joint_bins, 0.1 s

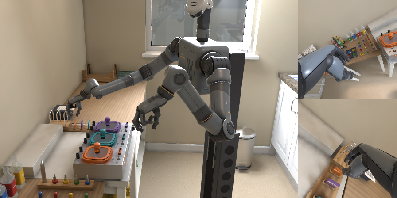R joints 30 39 -32 65 20 -44 46, 707 -386 963, 10 -3 -99, 96 -28 10, 20, tips 17 28 124, 25 65 124, 6 65 124, -13 40 67. L joints 6 37 29 130 46 -107 7, 455 436 1239, 0 -1 -100, -100 -1 0, 36, tips 17 -20 124, 26 -73 124, 6 -73 124, -13 -40 67. Torso joints 843. Base. Camera 734 1464 1767, -25 -90 -36, -96 26 1

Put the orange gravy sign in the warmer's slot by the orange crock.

128 127 127 125 128 131 127 53 128 128 128 128 128 128 128 128 128 128 128 128 128 128 128 128 128 128 128 97 128 128 128 128 128 128 128 128 128 128 128 128 128 128 128 128
